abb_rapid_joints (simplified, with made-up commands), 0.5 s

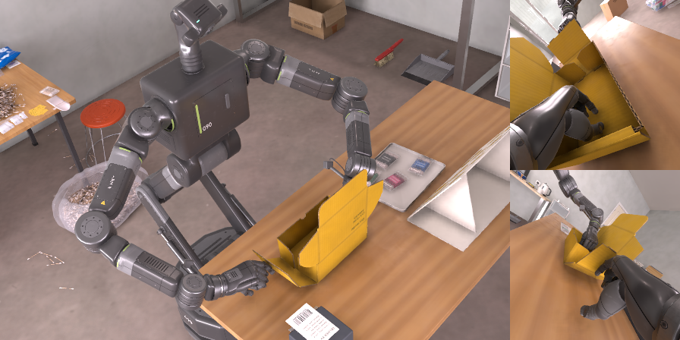R joints 50 61 -65 83 148 -51 -94, 478 -238 50, 16 51 -85, 24 81 53, 46, tips 15 5 125, 15 88 125, 6 44 74, -10 40 66, -22 39 60. L joints 69 31 -79 80 96 -55 -46, 503 51 18, 0 -2 -100, -9 100 -2, 9, tips 15 -31 125, 15 -66 126, 6 -44 74, -10 -40 66, -21 -39 60. Torso joints 266. Base. Camera 1311 -855 1381, -59 46 -66, 69 71 -11
T_ROB_R: MoveAbsJ [49.7,61.4,-64.6,82.8,147.7,-50.9,-94.5], v10, fine, tool0;
T_ROB_R: g_MoveTo 46.3;
T_ROB_R: Set_thumb [15.4,4.8,124.7];
T_ROB_R: Set_index [15.1,88.5,125.3];
T_ROB_R: Set_middle [5.7,43.8,73.9];
T_ROB_R: Set_ring [-9.8,40.2,66.0];
T_ROB_R: Set_little [-21.6,38.9,59.8];
T_ROB_L: MoveAbsJ [68.8,30.7,-78.7,80.2,96.0,-55.5,-45.7], v10, fine, tool0;
T_ROB_L: g_MoveTo 8.8;
T_ROB_L: Set_thumb [15.0,-30.9,124.6];
T_ROB_L: Set_index [14.7,-65.8,126.3];
T_ROB_L: Set_middle [6.3,-43.7,74.0];
T_ROB_L: Set_ring [-9.7,-40.4,65.9];
T_ROB_L: Set_little [-21.3,-39.1,59.6];
Set_torso [266.3];
Set_base [0.0,0.0,0.0];

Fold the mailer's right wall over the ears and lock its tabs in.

T_ROB_R: MoveAbsJ [42.1,51.9,-49.2,81.3,143.5,-58.2,-92.3], v150, fine, tool0;
T_ROB_R: g_MoveTo 46.1;
T_ROB_R: Set_thumb [15.4,4.9,124.8];
T_ROB_R: Set_index [15.1,88.7,125.3];
T_ROB_R: Set_middle [5.7,43.8,74.0];
T_ROB_R: Set_ring [-9.8,40.0,66.5];
T_ROB_R: Set_little [-21.3,39.6,59.4];
T_ROB_L: MoveAbsJ [68.3,30.8,-78.9,79.8,95.9,-55.3,-46.3], v20, fine, tool0;
T_ROB_L: g_MoveTo 22.0;
T_ROB_L: Set_thumb [13.0,-18.0,125.6];
T_ROB_L: Set_index [14.9,-65.4,124.8];
T_ROB_L: Set_middle [6.2,-43.7,73.3];
T_ROB_L: Set_little [-21.0,-39.1,59.9];
Set_base [0.2,0.1,0.0];
